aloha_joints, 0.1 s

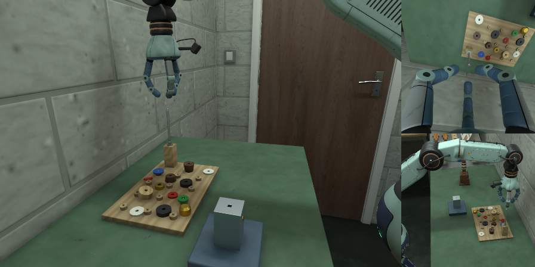R joints -13 40 51 -2 83 -77, 608 136 1098, -1 -1 -100, 0 100 -1, 34, tips 0 -28 146, 21 12 145, -21 12 145. Torso joints 285. Base. Camera 133 633 1190, 56 -77 -30, -82 -58 -2
[-0.225, 0.700, 0.884, -0.032, 1.443, -1.343, 0.24, 0.000, -0.028, 0.146, 0.021, 0.012, 0.145, -0.021, 0.012, 0.145, 0.285, 0.000, 0.000, 0.000]

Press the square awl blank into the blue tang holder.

[-0.224, 0.701, 0.910, -0.032, 1.415, -1.343, 0.22, 0.000, -0.026, 0.146, 0.018, 0.011, 0.145, -0.018, 0.011, 0.145, 0.285, 0.000, 0.000, 0.000]
